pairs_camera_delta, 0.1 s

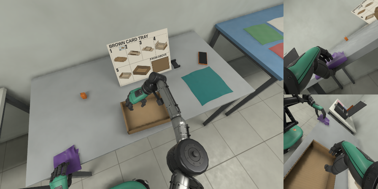R -25 68 729, 0 52 85, -96 23 -13, 44, tips 15 17 124, 21 76 125, 4 76 125, -13 76 122, -27 79 109. L -392 396 706, -22 -20 96, 28 93 26, 33, tips 15 -24 124, 21 -71 125, 4 -72 125, -12 -71 122, -27 -73 109. Base. Camera 1601, -4 -51 -86

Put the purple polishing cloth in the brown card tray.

R: position x=+0 y=+0 z=+0 grip=-1 thumb thumb_x=+0 thumb_y=+0 thumb_z=+0 index index_x=+0 index_y=-1 index_z=+0 middle middle_x=+0 middle_y=+0 middle_z=+0 ring ring_x=+0 ring_y=+0 ring_z=+0 little little_x=+0 little_y=+1 little_z=+0 | L: position x=+1 y=+2 z=-2 grip=-8 thumb thumb_x=+0 thumb_y=-6 thumb_z=+0 index index_x=+0 index_y=+7 index_z=+0 middle middle_x=+0 middle_y=+6 middle_z=+0 ring ring_x=+0 ring_y=+6 ring_z=+0 little little_x=+0 little_y=+5 little_z=+0 | base forward=+0 left=+0 turn_left=+0.0
